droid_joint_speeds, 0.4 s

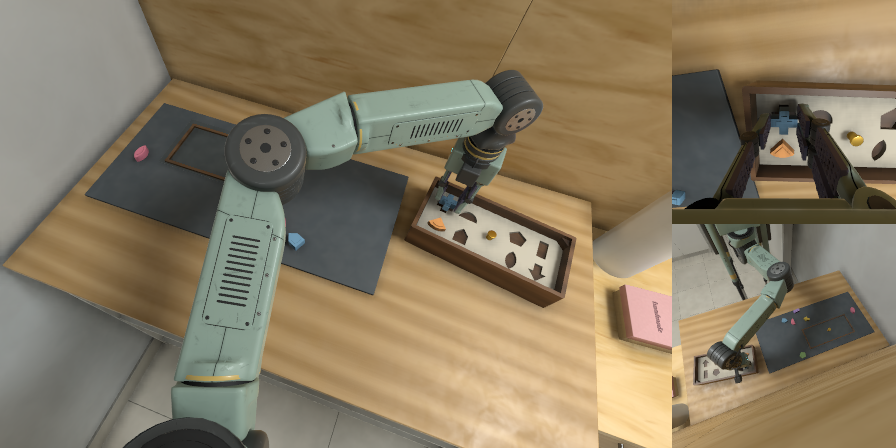R joints -19 106 95 76 74 89 -49, 794 -203 74, 0 0 -100, -13 -99 0, 33. Torso joints 618. Base. Camera 321 -78 660, 48 12 -87, 33 -94 5

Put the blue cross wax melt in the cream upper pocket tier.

[0.00, -0.01, 0.00, 0.00, 0.00, 0.00, 0.00, 1.00, 0.000, 0.000, 0.000, 0.000]
